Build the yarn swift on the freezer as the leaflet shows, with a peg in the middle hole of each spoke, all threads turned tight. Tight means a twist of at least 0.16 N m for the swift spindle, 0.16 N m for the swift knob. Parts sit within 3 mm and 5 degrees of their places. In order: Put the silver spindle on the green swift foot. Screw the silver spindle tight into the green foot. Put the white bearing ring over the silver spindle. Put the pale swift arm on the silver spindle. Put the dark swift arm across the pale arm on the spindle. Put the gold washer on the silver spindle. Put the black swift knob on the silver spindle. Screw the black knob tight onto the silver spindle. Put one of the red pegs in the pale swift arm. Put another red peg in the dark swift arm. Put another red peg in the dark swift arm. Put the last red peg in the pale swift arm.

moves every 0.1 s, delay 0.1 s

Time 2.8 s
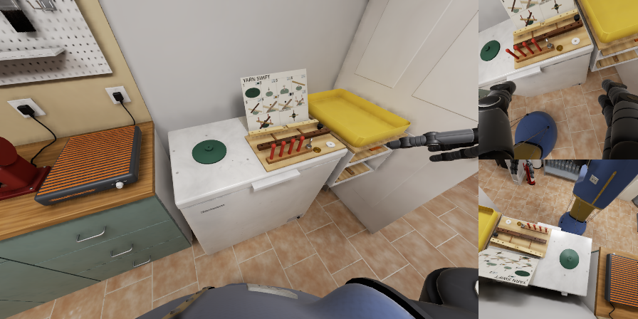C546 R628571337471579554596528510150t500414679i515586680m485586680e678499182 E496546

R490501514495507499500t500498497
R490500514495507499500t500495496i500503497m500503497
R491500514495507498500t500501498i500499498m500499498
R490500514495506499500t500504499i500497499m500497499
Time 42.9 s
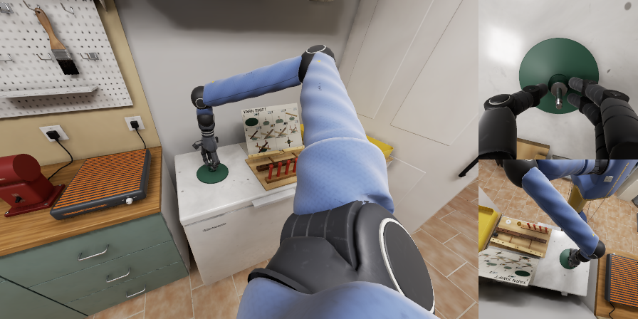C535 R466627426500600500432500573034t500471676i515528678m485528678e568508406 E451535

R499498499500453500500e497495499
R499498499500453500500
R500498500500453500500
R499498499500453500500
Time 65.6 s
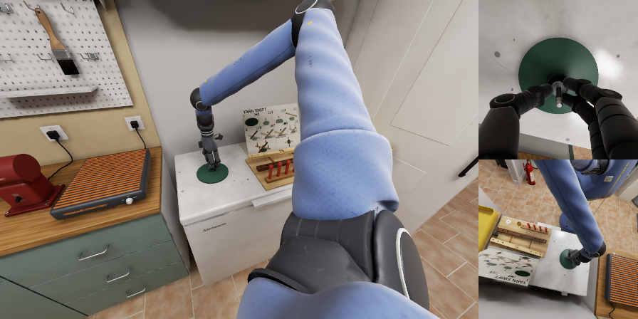C535 R465627426500600500543500410014t500479675i515517677m485514677e555485397 E451535

R500499500500548500500
R500499500500549500500e508518508
R500499499500548500500
R500499499500548500500
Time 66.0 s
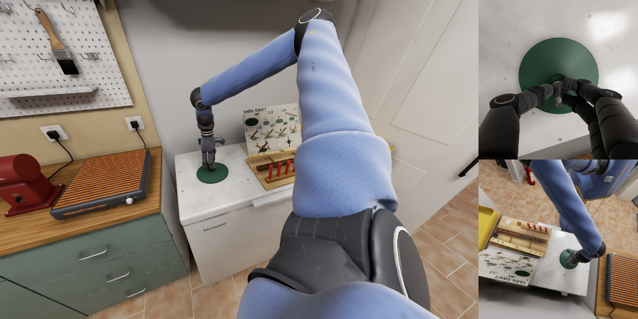C535 R465627426500600500472500404014t500479675i515517677m485514677e559490400 E451535

R500499499501548500500
R500499499501549500500
R500499499500549500500e506517507
R501500499500549500500
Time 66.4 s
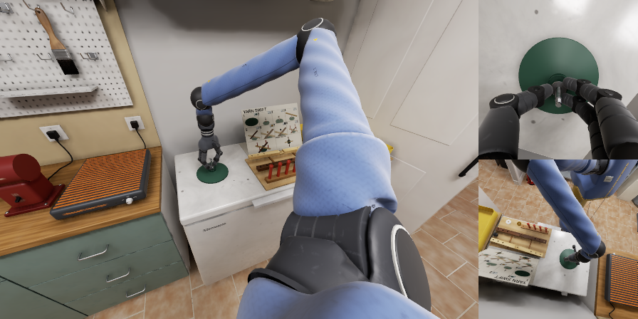C535 R466627426500600500415500448014t500479675i515517677m485514677e562496402 E451535

R501500499500548500500
R501500499500548500500
R501500498500548500500
R500500498501544500500e504513504
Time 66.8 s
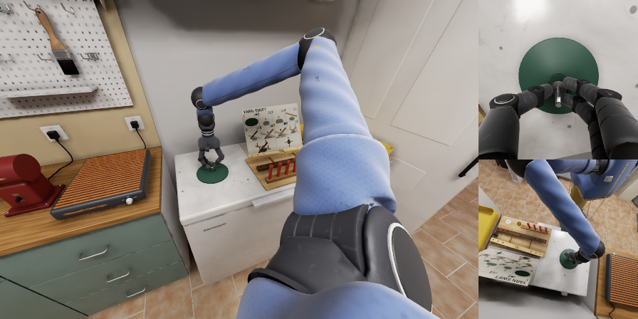C535 R466627426500600500400500510014t500479675i515517677m485514677e564499403 E451535

R500500498501538500500
R500499498500532500500
R500500498500527500500
R500500498500522500500
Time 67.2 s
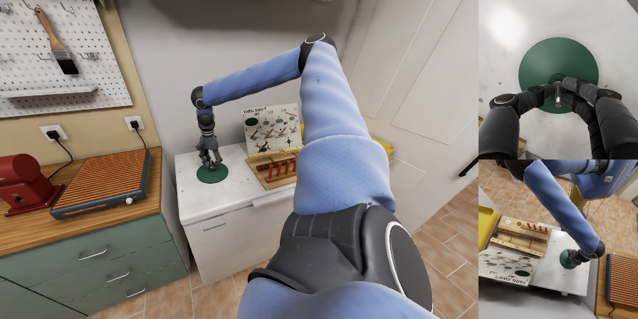C535 R466627426500600500423500564014t500479675i515516677m485514677e565502404 E451535

R500500498500517500500
R500500498500511500500
R500500498500506500500
Rt500522491i500481492m500482493
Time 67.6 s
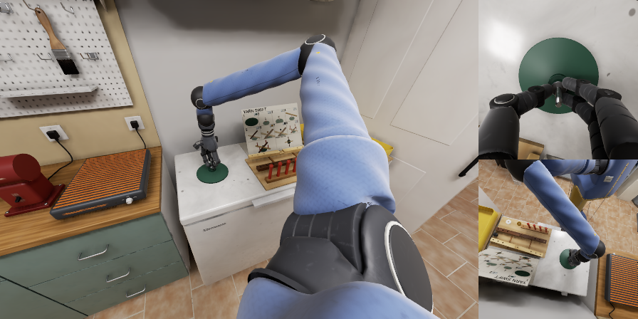C535 R466627426500600500435500576013t500480675i515516677m485514677e565503404 E451535

Rt500518493i500484493m500485494
Rt500514495i500487495m500487495
R501501498500504500500t500511496i500490496m500490496
R501501498500511500500t500507498i500493497m500493497
R501501498500512500500t500503500i500496499m500496499
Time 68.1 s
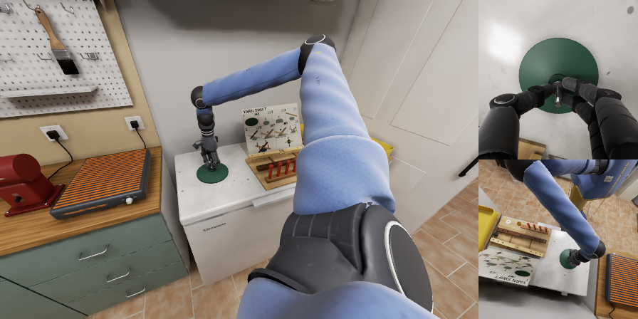C535 R466627426500600500439500579013t500480675i515516677m485514677e566503404 E451535

R501501498501507500500t500500501i500498500m500498500
hold
Ri500499500m500497499
R501502499500500500500
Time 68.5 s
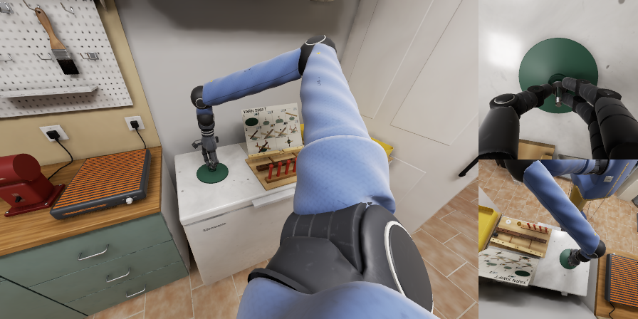C535 R466627426500600500447500585015t500478676i515516677m485515678e566503404 E451535

R501502498500508500500e502509503
R501502498500523500500t500502499
R501502498500525500500e499501501
R501501498500513500500
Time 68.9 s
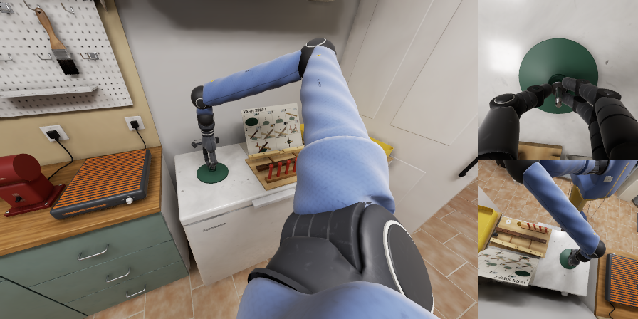C535 R466627426500600500461500592015t500478676i515515677m485516678e567505405 E451535

R501501498
hold
hold
Rt500500501i500504502m500499500
Rt500483506i500519506m500517505
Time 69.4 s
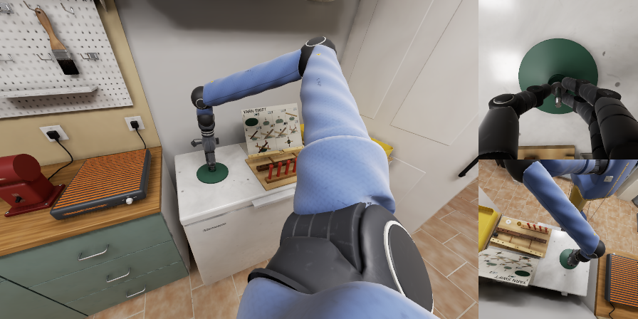C535 R466627426499600500472500596016t500477676i515515677m485516678e566504405 E451535

Rt500460508i500538507m500536507
Rt500445502i500555503m500556503
Rt500450495i500549497m500556496
Rt500470494i500533495
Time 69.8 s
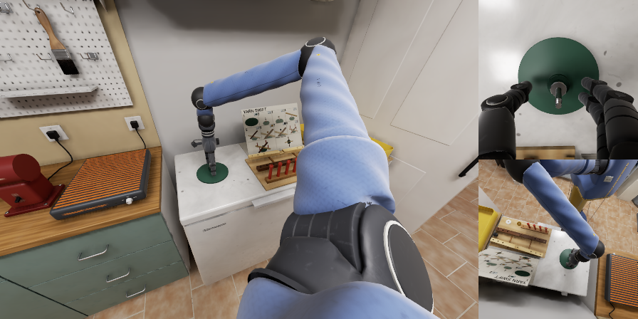C535 R466628426500600500472500596123t500424681i515569684m485570684e566504404 E451535

Rt500486496i500521494m500521494
Rt500494498i500512497
Rt500496498i500507498
R500494499t500499499i500502499m500501500
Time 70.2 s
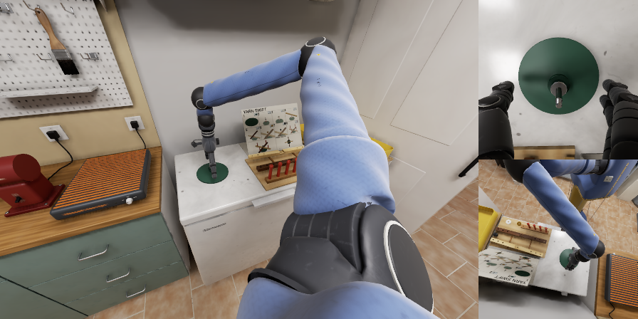C535 R466628426500600500472500596152t500409677i515590678m485590678e566504404 E451535

R500486498
R500475498t500502501i500499501m500498501
R501464498t500509503i500494502m500492502
R506463499502499500500t500505500i500495500m500496500e508481490
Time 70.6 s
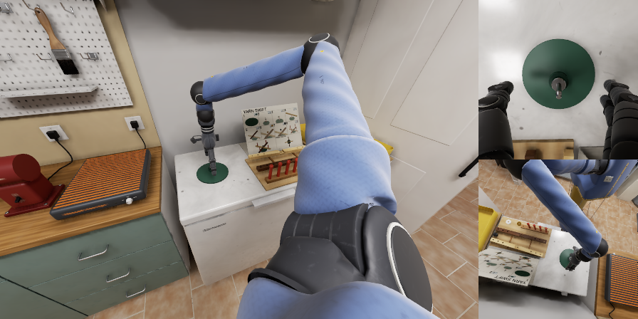C535 R466620426499600500472500596152t500410677i515590678m485589679e567502403 E451535

R514469499503498500500i500497499m500497499e514482488
R523477499505496500500t500500498i500499499m500499499e523489488
R532485500507495499500i500501500m500501500
R537489500508494499500t500508502i500493502m500494502
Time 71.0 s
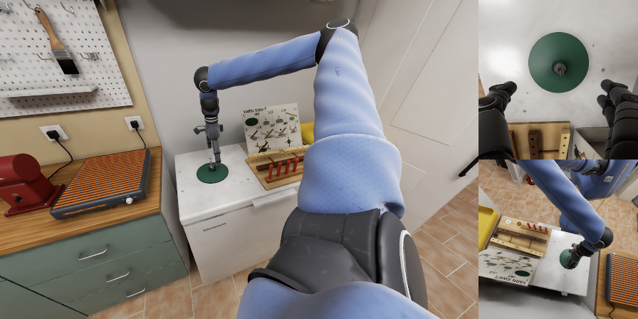C535 R476608427499600508467492594147t500415677i515585678m485584679e579495397 E451535

R538491499508493500500t500502500i500497500m500497500
R538491499508493500500t500503499i500497499
R538492500508494499500i500499499m500499499
R534493500507495498500t500502499i500497499m500498499
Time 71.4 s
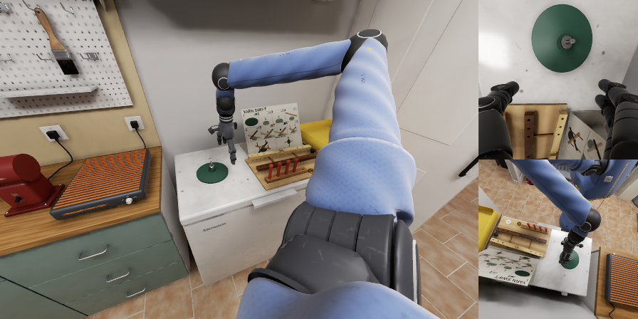C535 R490605427496598518459482589139t500419677i515580679m485581679e595500393 E451535

R528495500505496498500t500503500i500496499m500497499
R524496499504496498500t500504500i500496499m500497499
R522495500504496498500i500495500m500496500e522514492
R521496499503497498500t500503500i500496500m500495500e518505490
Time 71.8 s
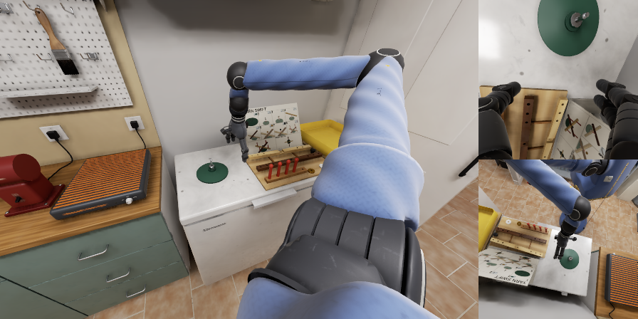C535 R503603428496597526451475584129t500424676i515575678m485576678e612512389 E451535

R521496499502497498500t500502500e518503489
R521497499502497498500t500501501i500498501e518503488
R520496500502497498500t500507501i500492501m500493501e518502488
R520497500502497498500t500502500i500497500m500497500e518503488
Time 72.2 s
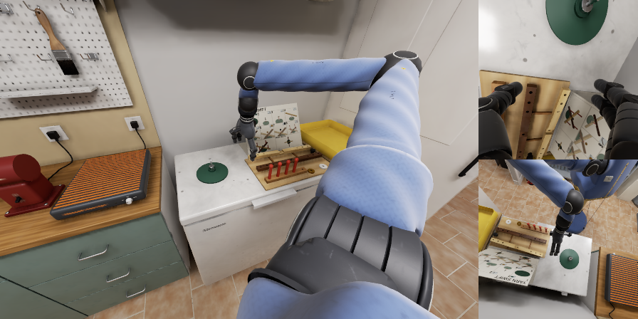C535 R511602428496596528447474581124t500426677i515572678m485572678e618513385 E451535

R521497500502497498500i500499500e519504487
R521497499501497498500t500510501i500493501m500491501e516502487
R521497499501497498500t500503500i500499500m500498500e515493484
R525497500501496497500i500499500m500498500e516481478
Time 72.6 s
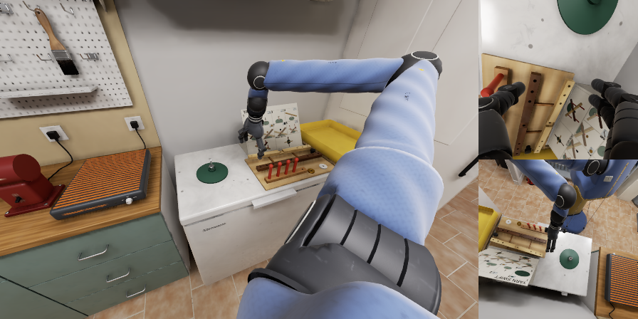C535 R521602429497595530442474577108t500434678i515565679m485565679e627511377 E451535

R529497500502495497500t500507500i500493500m500494500e516468470
R534497500501495497500t500499500i500500499m500500499e513457464
R539496500501494496500t500509500i500493500m500493500e512456461
R541496501500494496500t500500499i500500499m500499499e514470464
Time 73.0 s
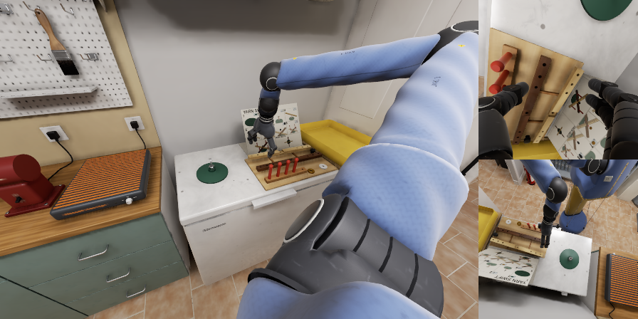C535 R536602430500595532435476572104t500436678i515562678m485562678e632494362 E451535

R541497501500494496500t500505500i500495500m500495500
R542498502500494495500t500512500i500489500m500489500
R541498501500494495500t500501500i500498500m500498500
R540499501500493495500t500507499i500493500m500493500
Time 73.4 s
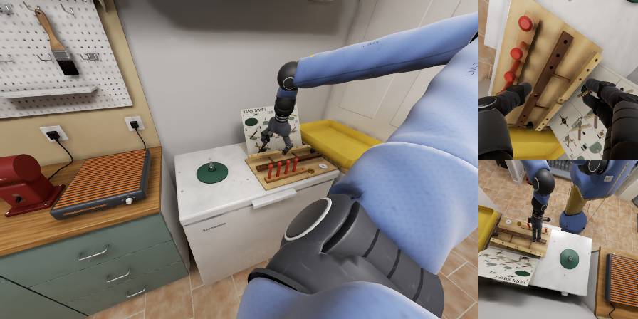C535 R554601432503595532427480565086t500445677i515554678m485554678e639487349 E451535

R540499500499494496500t500494499i500500499m500501500
R540499500499494496500t500500499i500499500m500499500
R540501501498494496500t500500499i500499500m500499500
R539502501497494497500t500503500i500497500m500498500
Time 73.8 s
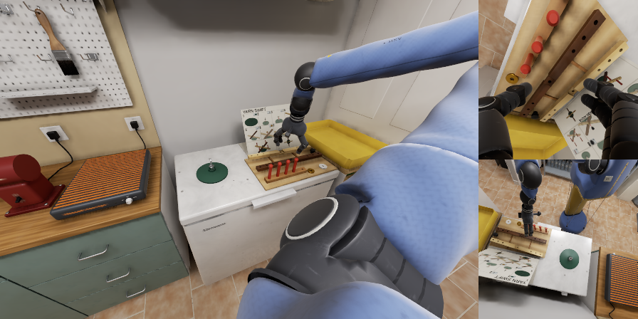C535 R571602433505595530419486558087t500444676i515553678m485553678e643484339 E451535

R539503501497494498500t500510500i500491500m500492500
R538503501497494498500t500502501i500499500m500499500
R538504501496494498500t500511500i500493500m500492500
R537505501495494499500t500503500i500498500m500498500
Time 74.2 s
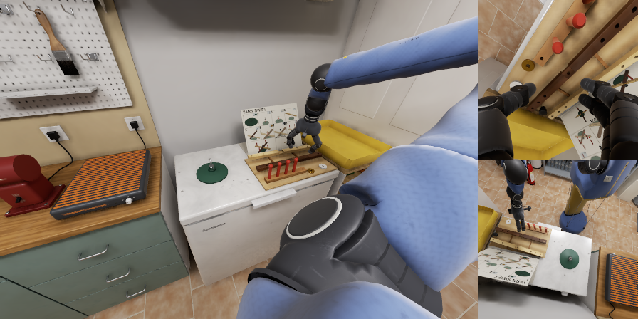C535 R588605434505597525414491550076t500450677i515548678m485549678e646482331 E451535

R536507501495494499500t500507499i500494499m500494499
R535507501494494500500t500501496i500498496m500498496
R535508502493494501500t500505499i500496499m500495499
R535509502493494501500t500501495i500499494m500498494
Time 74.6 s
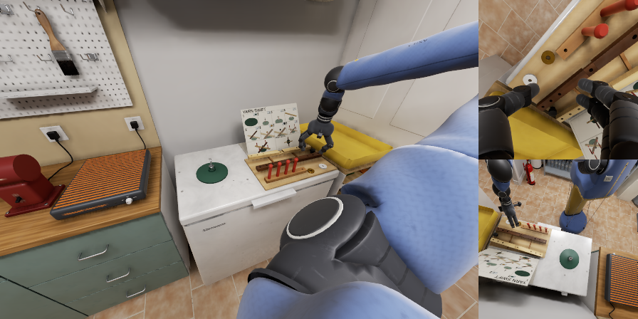C535 R604609435502599517410495542064t500456674i515543675m485543676e647482329 E451535

R535510501492494500500t500504499i500497499m500497499
R534510501492494500500t500510498i500492499m500493499
R532510502493495501500t500501494i500497492m500498492
R528514502494496501500t500499493i500499493m500499493
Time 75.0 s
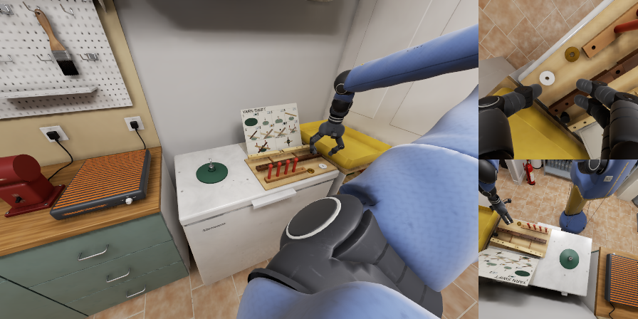C535 R619614436500600505406498534050t500464671i515536672m485537672e646482333 E451535

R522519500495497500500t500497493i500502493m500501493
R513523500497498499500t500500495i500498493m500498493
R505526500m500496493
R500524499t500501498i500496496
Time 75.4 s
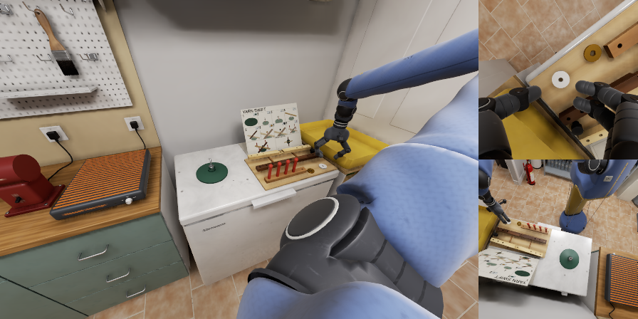C535 R625624436499600500405500531050t500462663i515535662m485535662e645487338 E451535

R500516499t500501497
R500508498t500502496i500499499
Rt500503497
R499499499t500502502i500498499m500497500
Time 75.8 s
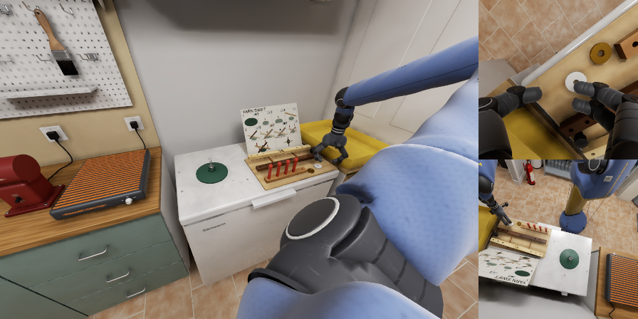C535 R625630436500600500405500531047t500463659i515533660m485533660e646489340 E451535

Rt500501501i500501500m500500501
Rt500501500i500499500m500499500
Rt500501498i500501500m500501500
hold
